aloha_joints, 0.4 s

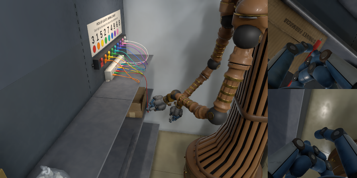R joints 89 28 -135 62 11 -31 -108, 442 -324 381, 30 -2 -95, -82 50 -27, 0, tips 0 28 137, 20 1 179, 0 -25 92, -20 0 178. L joints 60 16 -115 92 -31 -53 62, 632 -50 692, 78 -12 -61, -60 13 -79, 0, tips 0 -28 136, 11 0 178, 0 25 92, -10 -1 178. Torso joints 398. Base. Camera 379 1309 1641, 23 -85 -48, -97 -23 -5
[1.050, 0.275, -2.009, 1.604, -0.540, -0.921, 1.074, 0.00, 0.000, -0.028, 0.136, 0.011, 0.000, 0.178, 0.000, 0.025, 0.092, -0.010, -0.001, 0.178, 1.561, 0.496, -2.351, 1.089, 0.190, -0.546, -1.882, 0.00, 0.000, 0.028, 0.137, 0.020, 0.001, 0.179, 0.000, -0.025, 0.092, -0.020, 0.000, 0.178, 0.398, 0.000, 0.000, 0.000]

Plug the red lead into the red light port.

[1.081, 0.339, -2.111, 1.703, -0.522, -1.014, 1.070, 0.00, 0.000, -0.035, 0.122, -0.004, -0.001, 0.169, 0.000, 0.023, 0.104, 0.005, 0.000, 0.169, 1.561, 0.496, -2.352, 1.089, 0.189, -0.546, -1.882, 0.00, 0.000, 0.035, 0.122, 0.020, 0.000, 0.179, 0.000, -0.023, 0.105, -0.020, 0.000, 0.178, 0.398, 0.000, 0.000, 0.000]
